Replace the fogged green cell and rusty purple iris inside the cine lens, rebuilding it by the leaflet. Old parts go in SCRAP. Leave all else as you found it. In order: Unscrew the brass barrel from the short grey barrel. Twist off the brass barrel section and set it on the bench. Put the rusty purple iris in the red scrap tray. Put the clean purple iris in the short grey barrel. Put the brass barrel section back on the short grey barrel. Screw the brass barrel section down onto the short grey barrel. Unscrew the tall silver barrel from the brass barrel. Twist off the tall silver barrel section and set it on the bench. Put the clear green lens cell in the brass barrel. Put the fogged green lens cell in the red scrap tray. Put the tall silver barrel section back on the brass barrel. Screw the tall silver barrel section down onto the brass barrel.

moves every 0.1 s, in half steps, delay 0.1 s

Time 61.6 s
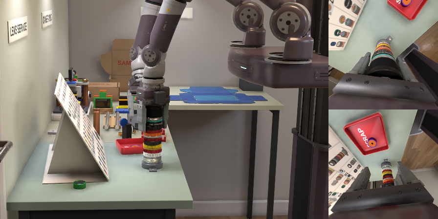C512 R490606708508588453599500517078e511490733 L498606667500600500576500565069e529487656

L502498498500460500500
L502498500500486500500
hold
hold
hold
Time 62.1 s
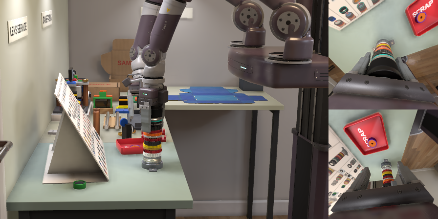C512 R490606708508588453599500517078e511490733 L498606667500600500549500587069e529487656

L502500498500500502460
L502500498500500502460
L504498499500500500460
L504498499500500500490
L504498499500514500490
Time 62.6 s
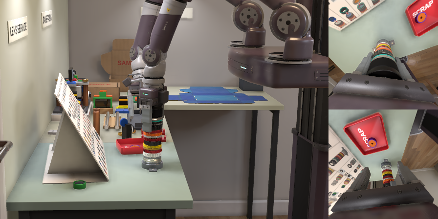C512 R490606708508588453599500517078e511490733 L498606667500600500549500587059e529487656

L504498499500544500490
L502498498500574500500
L502498498500598500500
L502498498500608500500
L502498498500612500500
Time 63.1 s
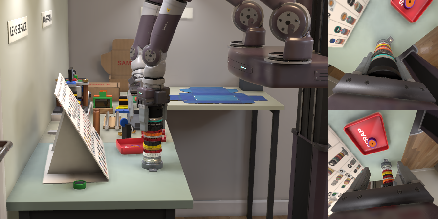C512 R490606708508588453599500517078e511490733 L498606667500600500584500554059e530487656

L503498496500614500500
L503498496498616500500
L502498498498614502500
L502498498500614502500
L503498496500614500500
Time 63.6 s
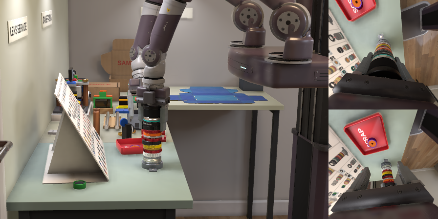C512 R490606708508588453599500517078e511490733 L498606667500600500590500456059e530487656

L502498498498614502500
L502498498498614502500
L502498498500614502500
L500498498500614502500
L500498498500614502500
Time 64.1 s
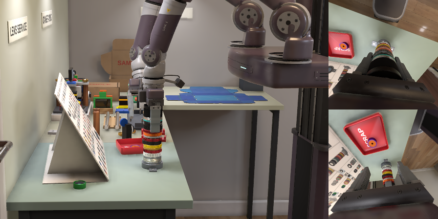C512 R490606708508588453599500517078e511490733 L498606667500600500509500400059e529487656

L502498498500614502500
L502498498500614502500
L502498498500614502500
L502498498500614502500
L502498500500614502500
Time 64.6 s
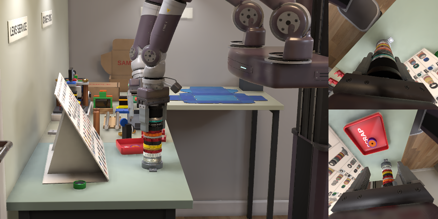C512 R490606708508588453599500517078e511490733 L498606667501600500419500441059e529487656

L502498500500614502500
L502498498502614502500
L502498498502614500500
L502498500500614500500
L502498500500616502500
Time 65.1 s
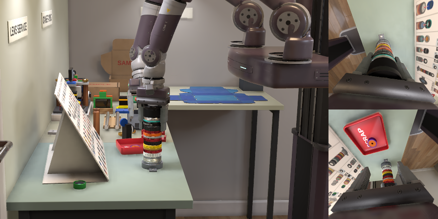C512 R490606708508588453599500517078e511490733 L498606667501600500408501539059e529488656

L502498498502616500500
L502500498500638502500
L502500498500648502500
L504498499502622500500
L504498501502610502500
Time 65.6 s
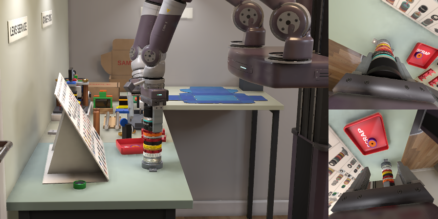C512 R490606708508588453599500517078e511490733 L498606666501600499467501595060e529488656

L502500498502566498500
hold
hold
hold
L504500499500532498517
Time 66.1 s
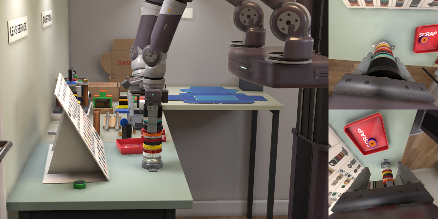C512 R490606708508588453599500517078e511490733 L497606667499600500502500600059e530487656

hold
hold
hold
R504498501
R506498491498504500500 L502498498500490500500
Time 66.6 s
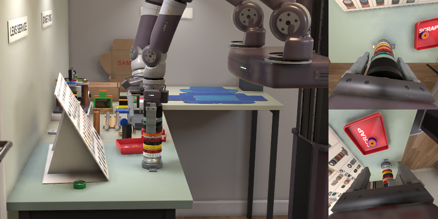C512 R490606708508588453599500517078e511490733 L498606667500600500513500599076e530488656

R507500481496508499500 L501498496502462500500
R514500466492514499500 L502498498502436500500
R520498451488522498500 L502498498500418500500
R524498439484528499500 L502498500500410500500
R525498435482530501500 L502498498500408500500
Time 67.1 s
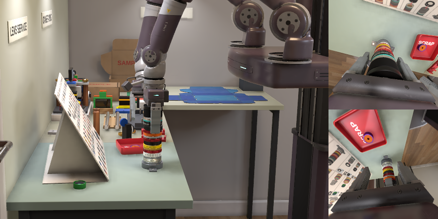C512 R492606701504585447600500506078e512491731 L498606667500600500473500596076e530488656

R523498435481530503500 L502498498500408500500
R523498435481530503500 L502498498502408500500
R522498437483530503500 L502498498502418500500
R521498443483528503500 L502498498500434500500
R518498454485522504500 L500490490500460500500
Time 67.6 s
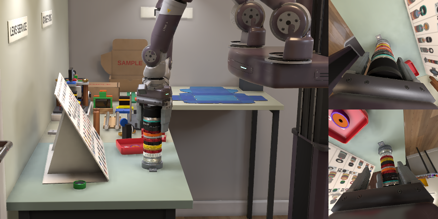C512 R497606685487576436598500480078e520494723 L498606667500600500412500547076e530488656

R513498470491514503500e545516485 L495482479500484500500e497494491
R507498483496508501500 L494474465504492499500e495480469
L493472452511490496500e493478452
L497480455519484495500e493486444
L503496466525478494500e494498446
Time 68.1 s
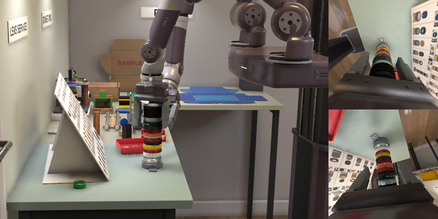C512 R500606678478571433595500468078e528498719 L496602660501600504404500527076e529484650

L508502473527476494500e494506448
R504496501 L508502477527476496500
L509508483529476499500
L508516491531478499500
L508524499533482499500
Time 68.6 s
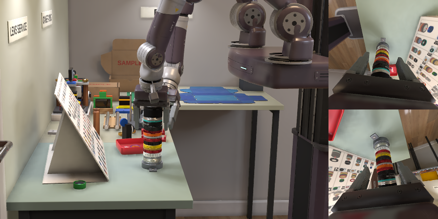C512 R500606678478571433595500468078e529497719 L497602653502596528400500506076e528485636

L507530505535484499500
L509534508534484501500
L509532508534484503500
L509530508534484503500
L507528507532484505500
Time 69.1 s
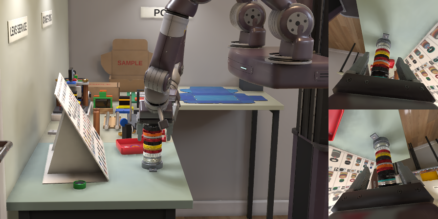C512 R500606678478571433595500468078e529498719 L499610654495583555400500491076e528498626

L507524505526488504500
L505516505518492503500
hold
L504500501502498502500
hold
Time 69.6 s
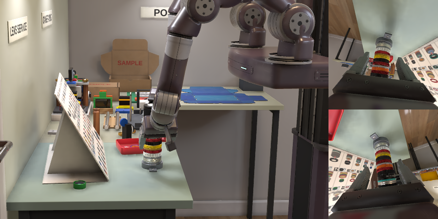C512 R500606677478571433595500468078e529498719 L500615656487571569402500482076e528509620

hold
hold
hold
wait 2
R506498501
hold
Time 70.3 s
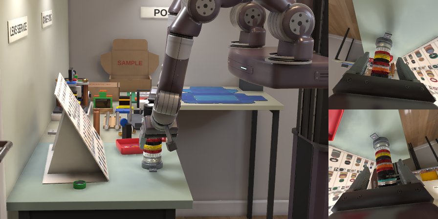C512 R500606678478571433595500468078e529498719 L500615655487571569402500481076e529509620

hold
hold
R499506494500500502495 L500508510500500498496
R498516486 L499516520
R496524477 L497524530
R496530473 L495528534
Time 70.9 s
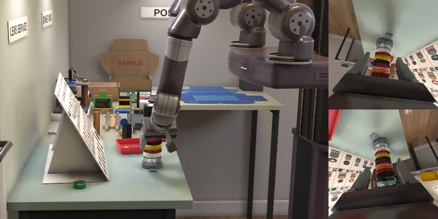C512 R500607676477571433595500468073e529499718 L500617657487571569402501481072e528510621

R496526477 L495526530
R499516484 L498518522
R499506492500500500500
hold
L502498500
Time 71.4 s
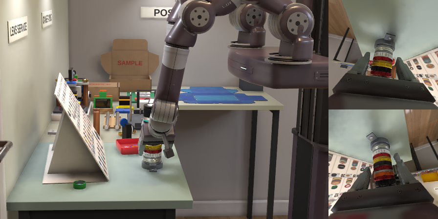C512 R499613671477571433595500468073e527505714 L498623664487571569402501482072e527516626

hold
R502498502500500500460 L500498500502500500460
R502498500500500500460 L500498500502500500460
R504500501500500500460 L502498500500500500460
R506500501500500500490 L504498501500500502490
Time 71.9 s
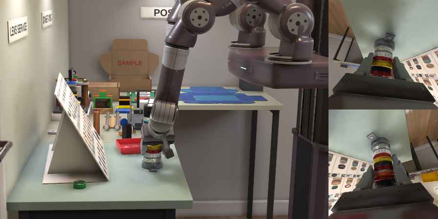C512 R498613671478571433595500468055e527505714 L498623664487570570402501481055e527516626

R504500501500500500490 L502498500500500502490
R504500501500500500490 L502498500500500500490
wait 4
R504500501500496500500
R504500501500490500500
R502500500500482500500
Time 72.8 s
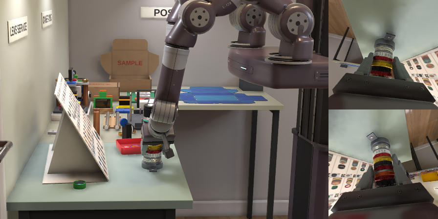C512 R498613671478570433595500469055e527505714 L498623664487571570402501481055e527516626

R502500500500474500500
R502498500500470500500
R502498498500470502500 L502498500500502502500
R502498498500468502500
R502498498500468500500
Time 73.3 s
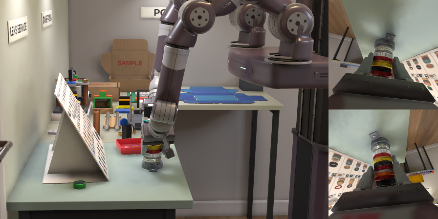C512 R498613671492571430599500488054e522506716 L498623664487570570402501481055e527516626

R502498498500468500500
R502498498500468500500
R502498498498468500500
R502498498498470500500
R502498498500470500500
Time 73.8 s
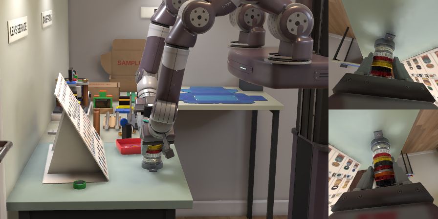C512 R496613671512571430599500516054e516508717 L498623664487570570402501481055e527516626

R502498498500470500500
R503498496500470500500
R503498496498470500500
R503498496498474500500
R505498497500482500500
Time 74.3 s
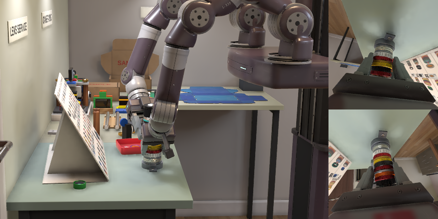C512 R495613671529571436591500542054e512512715 L498623664487570570402501481055e527516626

R507498497500490500500
hold
hold
hold
R506498499498498500523
